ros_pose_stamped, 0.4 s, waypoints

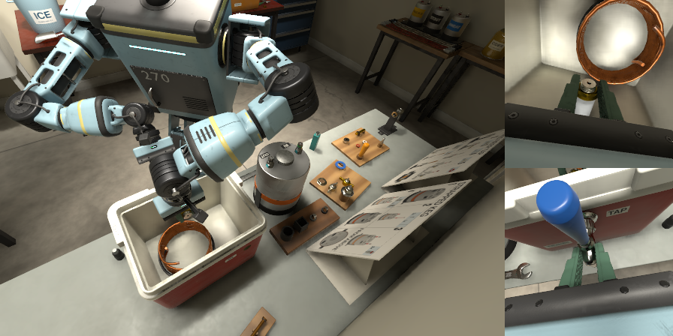R 390 77 919, 49 48 -73, 71 -71 1, 20. L 495 181 924, -13 -2 -99, 71 -70 -8, 28. Base. Camera 807 392 1542, -64 -8 -76, -19 98 6
right_pose: {position: {x: 0.3901, y: 0.0770, z: 0.9191}, orientation: {x: -0.858, y: -0.359, z: -0.342, w: 0.137}}
right_gripper: {position: 0.0199}
left_pose: {position: {x: 0.4948, y: 0.1812, z: 0.9244}, orientation: {x: -0.921, y: -0.384, z: 0.062, w: 0.017}}
left_gripper: {position: 0.0277}
base: {forward: 0.0000, left: 0.0000, turn_left: 0.000}

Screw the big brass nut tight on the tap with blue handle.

right_pose: {position: {x: 0.3900, y: 0.0772, z: 0.9148}, orientation: {x: -0.861, y: -0.355, z: -0.337, w: 0.137}}
right_gripper: {position: 0.0000}
left_pose: {position: {x: 0.4934, y: 0.1813, z: 0.9232}, orientation: {x: -0.923, y: -0.375, z: 0.025, w: -0.085}}
left_gripper: {position: 0.0196}
base: {forward: 0.0001, left: -0.0001, turn_left: 0.000}
